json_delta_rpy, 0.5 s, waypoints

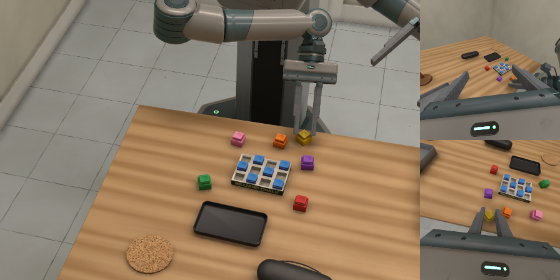R 479 289 37, 66 20 -72, 29 -96 0, 30. L 461 479 243, 76 -49 -43, -43 -87 22, 128. Camera 1700 604 1204, -65 -30 -69, -41 91 -1

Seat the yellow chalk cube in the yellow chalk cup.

{"right": {"position": {"x": -2.9, "y": -1.0, "z": 26.5}, "rotation": {"roll": 0.0, "pitch": -0.4, "yaw": 0.0}, "grip": 0.35}, "left": {"position": {"x": 0.0, "y": 0.2, "z": -0.1}, "rotation": {"roll": 0.0, "pitch": -0.1, "yaw": 0.0}}}
